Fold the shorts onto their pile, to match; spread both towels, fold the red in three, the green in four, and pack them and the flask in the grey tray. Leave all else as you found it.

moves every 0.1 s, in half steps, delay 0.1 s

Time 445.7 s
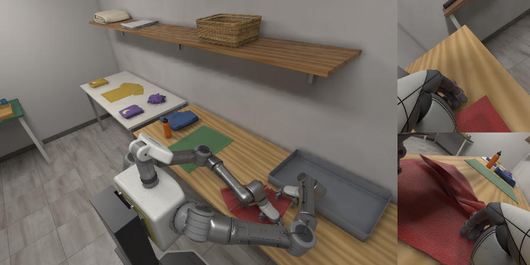C536 R598777447494600505427492568069t512508634i525594636m506593636r489595631e574712360 L566777412499600501427499568069t512492634i525406636m507406635r489405632e483709486

L498504502e505494495
R498510498t500501500
Lm499500500
Rt500501500
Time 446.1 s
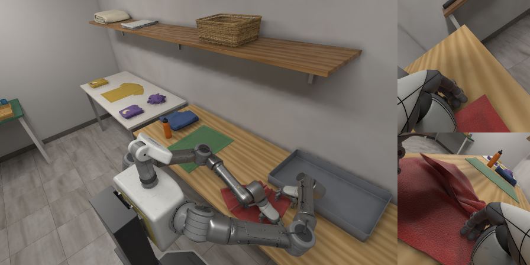C536 R598777447495600504427494568069t512508634i525594636m506593636r489595631e574712360 L566778412499600501427499568069t512492634i525406636m507406635r489405632e484707485

Rt500502500i500498500m500498500r500498500 Lt500498500i500502499m500502500r500502500
R496508501t500505501r500494500 L495504503t500495500i500501500m500501500r500505500e502494500
R494508501t501513500i500494500m500496499r500494500 L495506505t501487500i500505500m500504500r500506500e502490502
R491508503503498505500t502524498i499489499m500494499r500495500 L493506505t502476498i499511500m500507500
R491508503t502524497m500494499 L493506505t501477498m500508500r500503500
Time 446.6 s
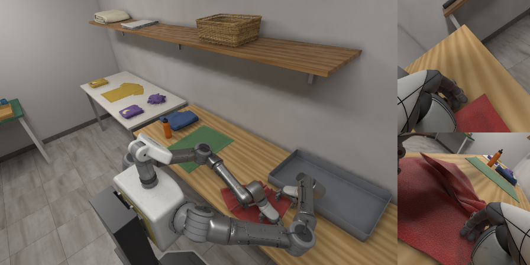C536 R599777447496600504427494568065t512509634i525590636m506590635r489589631e574712360 L566778412499600501427499568063t512488634i525408635m506408635r489411632e484706486

R491508505t502531494i499486498m500491499r500496500 L493506503t502473495i499516498m500510499r500504500
R491506503503500505500t501518497i500490499m500491499r500493500 L493506503t500488498i500511499m500508499r500507500
R493502503t499503501i500495500m500493500r500491500 L493504505t499500501i500506500m500506500r500510500
R494500501t497493503i500500501m500497501 L491504505t498505501
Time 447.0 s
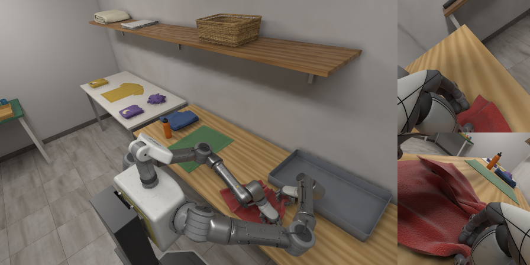C536 R597778448493600506426491567023t517539630i524576634m506580634r489583631e573713361 L565778413499600501427499568027t517464631i524422634m506419634r489416632e484706487

R494500501t497488503i501504501m500501501r500498500 L491504505502500502500t498509502i500499500m500500501r500502500
R494502501502500502500t497487502i501505501r500501500 L491504505t498512502i501498500r500498500
R496504501t497485502i501505501m500503501r500503500 L491504505t498513502i501498500m500498500r500496500
R496504501i500501501m500500501r500501500 Lt498509502i501501501m500501501r500499500
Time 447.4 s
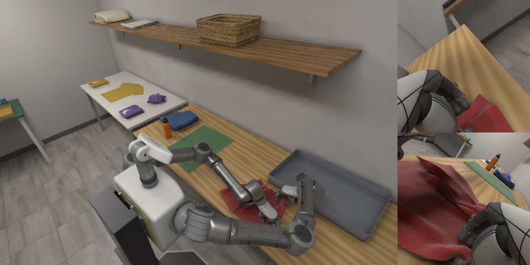C536 R596778449492599507427489567031t516533632i525579635m506580635r489580631e573713361 L564778413499600501427499568035t515471633i525420635m506419635r489420632e483705488

R496504501t498486502 L493506505t499508501m500502500
R496506501502500502500t499492502i500497500m500498500r500497500 L493506505t500502501r500503500
R496506501t499498501r500495500 L493506507t500499500r500504500
R496506501502500502500t500506500i500494499m500497499r500494500 L493506507t501487498i499509498m500503499r500506500
